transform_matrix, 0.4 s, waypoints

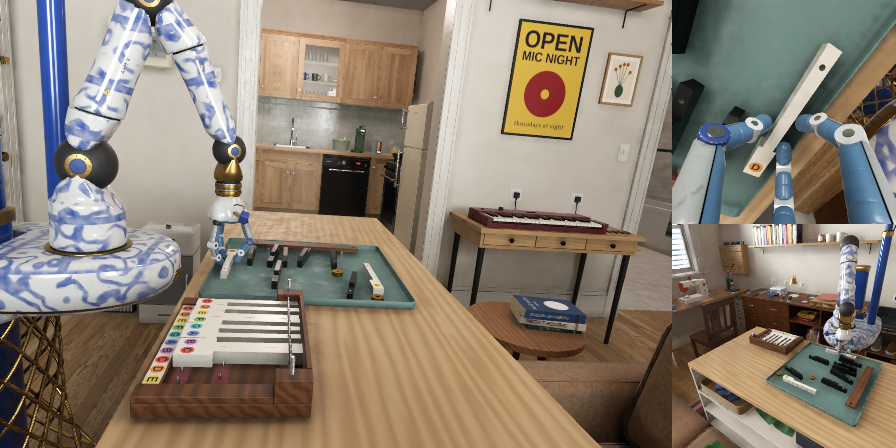R 328 89 886, 1 0 -100, -100 3 -1, 29, tips 0 -23 147, 20 11 147, -19 11 147. Base. Camera 431 -933 1209, 14 97 -22, 99 -13 8
matrix: -0.029 -1.000 0.007 0.328 -1.000 0.029 0.004 0.089 -0.004 -0.007 -1.000 0.886; gripper: 0.029; thumb: 0.000 -0.023 0.147; index: 0.020 0.011 0.147; middle: -0.019 0.011 0.147
base: 0.000 0.000 0.000

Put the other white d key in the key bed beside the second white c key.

matrix: -0.029 -1.000 0.008 0.328 -1.000 0.029 0.004 0.089 -0.004 -0.008 -1.000 0.885; gripper: 0.020; thumb: 0.000 -0.018 0.147; index: 0.016 0.008 0.147; middle: -0.015 0.009 0.147
